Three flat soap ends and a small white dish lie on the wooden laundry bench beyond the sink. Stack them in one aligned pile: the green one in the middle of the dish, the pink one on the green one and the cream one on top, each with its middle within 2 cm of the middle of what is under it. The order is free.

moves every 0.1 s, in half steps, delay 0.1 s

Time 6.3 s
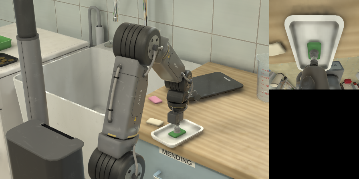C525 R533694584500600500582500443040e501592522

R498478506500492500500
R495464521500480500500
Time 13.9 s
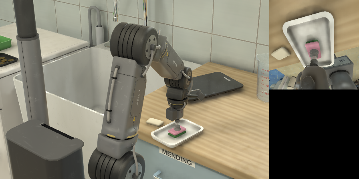C525 R533690584500600500566500425040e500591521

R489464513500532500500
R478464526500538500500
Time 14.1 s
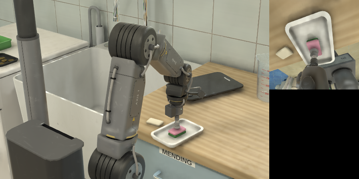C525 R533687584500600500559500420040e499591520

R470470538500538500500
R465480545499538502500
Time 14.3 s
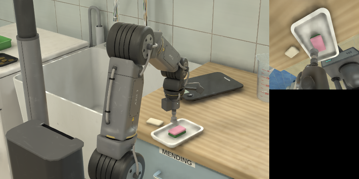C525 R530683588500600500547500412040e497590519

R462488546499538502500
R461494545500538500500
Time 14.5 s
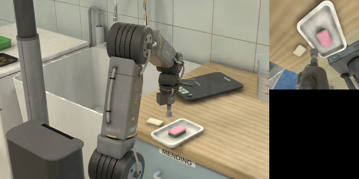C525 R526681593500600500533500406040e497591521

R461500545500538500500
R464502542500538500500
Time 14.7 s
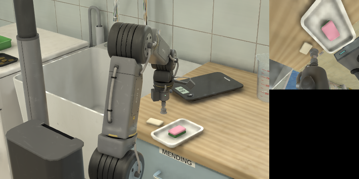C525 R521681598500600500519500402040e497592523

R470504536502538501500
R481504525502532501500
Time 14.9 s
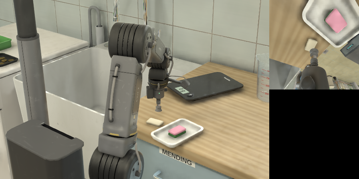C525 R518681602500600499505499400040e497592527

R488504515500524500500
R494502506500514500500
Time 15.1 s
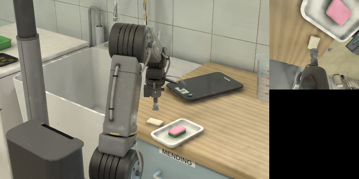C525 R516682605500600500493500400040e497593529

hold
hold
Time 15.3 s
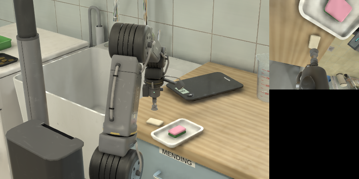C525 R515682605500600500489500401040e497593529

R502500501
R500502500
R500512500
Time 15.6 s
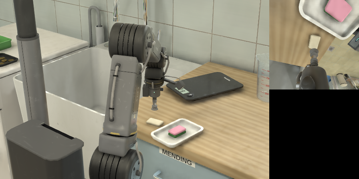C525 R515682605500600500489500401040e497593529

R502524501
R503536499
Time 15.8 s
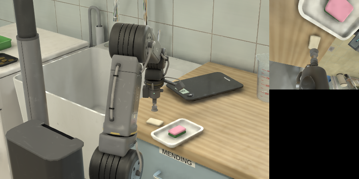C525 R515684605500600500489500401040e497594530

R503540499
R500536500
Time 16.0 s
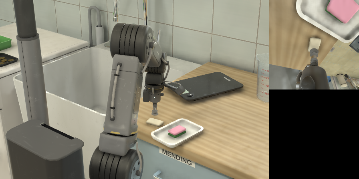C525 R515688605500600500489500401040e498594531

R500530500
R500520500
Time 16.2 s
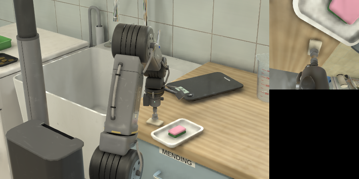C525 R516692605500600500489500401040e499595533

R500514500500500500460
R500510500
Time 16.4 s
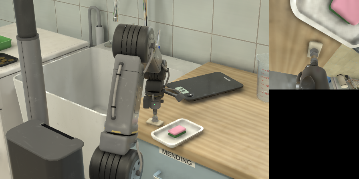C525 R516694605500600500489500401040e499596534

R500506500
R500504500
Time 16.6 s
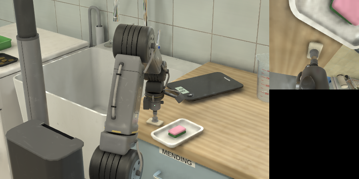C525 R516694605500600500489500401040e499596535

hold
hold
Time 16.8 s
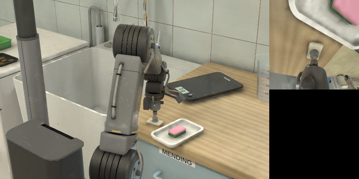C525 R516695605500600500489500401000e499596535

R500496500500498500500
R500490500500492500500
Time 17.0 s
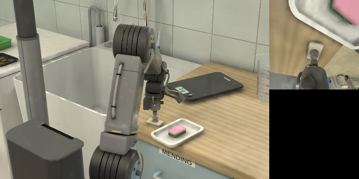C525 R516695605500600500489500401000e499596535

R501478498500480500500
R503466497500468500500
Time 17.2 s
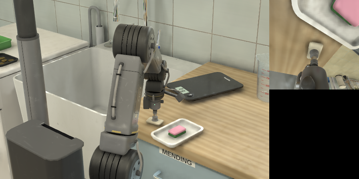C525 R516693605500600500494500400000e499596534

R506458494500462500500
R508456488500462500500
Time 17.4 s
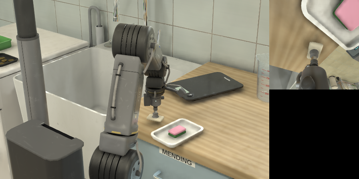C525 R516689605500600500508500400000e499595532

R516462480500462500500
R522468474500462500500
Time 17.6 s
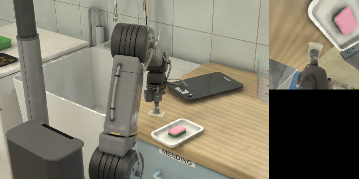C525 R517684603500600500522500402000e498594529

R527476467500462500500
R530484464498462499500
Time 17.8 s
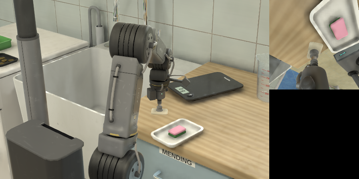C525 R520681600500600500536501407000e498592526

R530490464498462499500
R530496464500462500500
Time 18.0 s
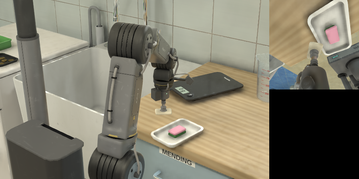C525 R523679596500600500550500413000e497591523

R530498462500462500500
R532500463500462500500
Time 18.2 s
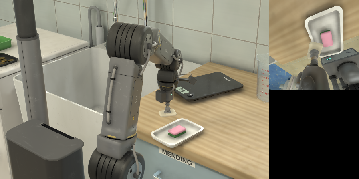C525 R527679592500600500562500421000e497591520

R528502468500462500500
R523504472498462499500
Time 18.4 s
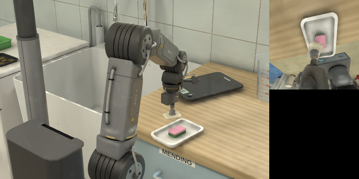C525 R530679588500600500573500431000e497590518

R516502480498468499500
R510502489500476500500
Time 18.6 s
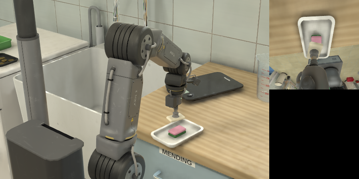C525 R533679585500600500582500442000e496590517

R504502495500486500500
hold
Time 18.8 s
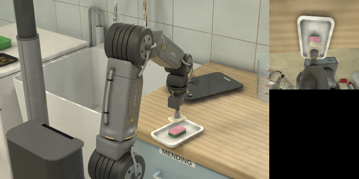C525 R533680584500600500586500449000e496590516

hold
R500512500500494500500
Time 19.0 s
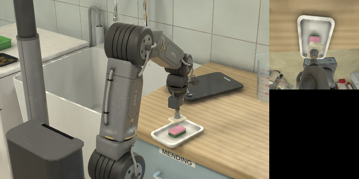C525 R533680584500600500586500450000e496590516

R500524500500486500500
R500530500500482500500
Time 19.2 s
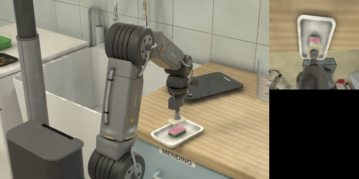C525 R533682584500600500588500453000e497590516

R500530500500484500500
R500526500500490500500
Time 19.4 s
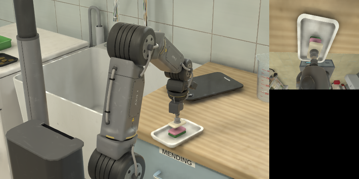C525 R533685584500600500591500459000e498590518

R499518502
R500510500
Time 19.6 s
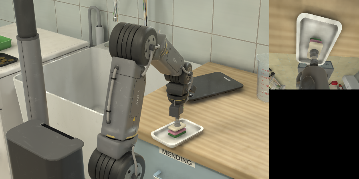C525 R533688584500600499592500462000e499591519

R500506500500500500530
hold
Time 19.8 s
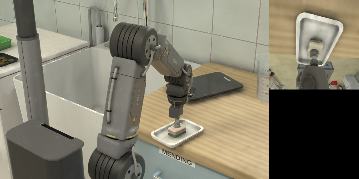C525 R533688584500600500592500462000e499591519

hold
hold
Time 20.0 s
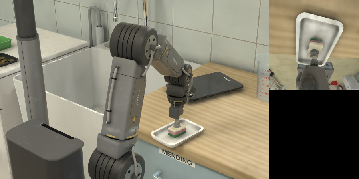C525 R533688584500600500592500462040e499591520

hold
hold
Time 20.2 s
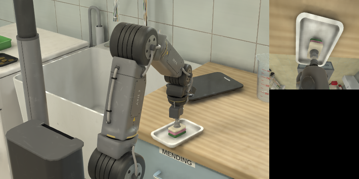C525 R533688584500600500592500462040e499591520

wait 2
R500490500
R500476500
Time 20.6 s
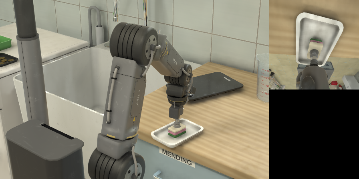C525 R533688584500600499592500462040e499591520

R499452497
R496432492
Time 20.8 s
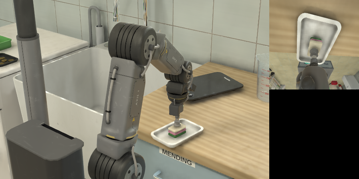C525 R533685584500600499592500462040e499591519

R486420478
R477420464
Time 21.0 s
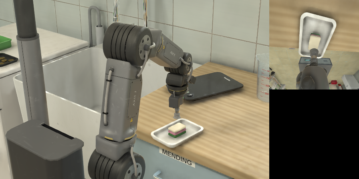C525 R533676583500600500592500462040e496589515

R467446448
R463478442
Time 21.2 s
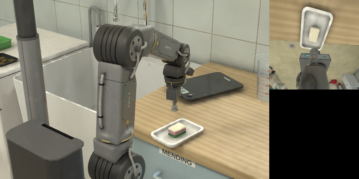C525 R530668578500600500592500462040e490588509

R474498455
R485504471
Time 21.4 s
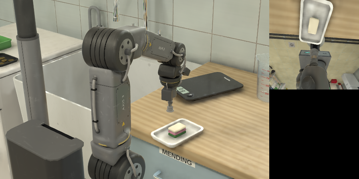C525 R526667572500600500592500462040e485588502

R493504489
R497502497
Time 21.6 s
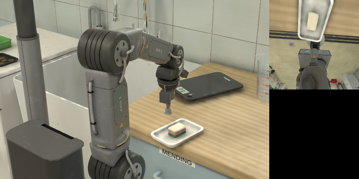C525 R524667569500600500592500462040e482588499

hold
hold
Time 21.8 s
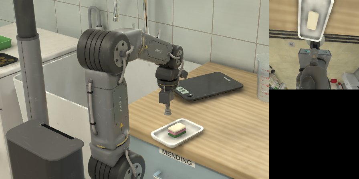C525 R524667569500600500592500462040e482588499

hold
hold
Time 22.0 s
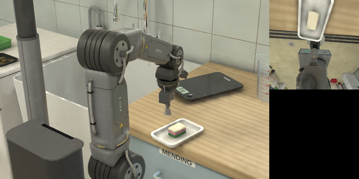C525 R524667569500600500592500462040e482588499

hold
hold
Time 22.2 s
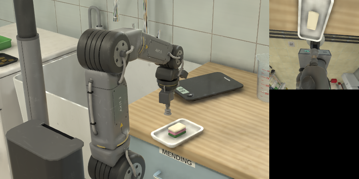C525 R524667569500600499592500462040e482588499

hold
hold
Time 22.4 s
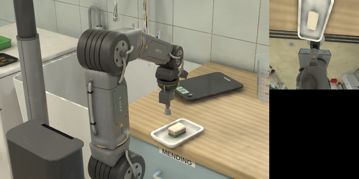C525 R524667569500600499592500462040e482588499

done
